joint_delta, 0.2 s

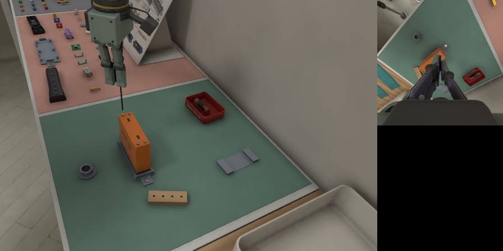R joints -70 113 74 112 63 96 -7, 637 59 209, -1 1 -100, 64 77 0, 2. Torso joints 599. Base. Camera 499 -463 551, 40 63 -66, 88 -47 9

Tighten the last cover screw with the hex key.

R498506503503492492210498 B500500500
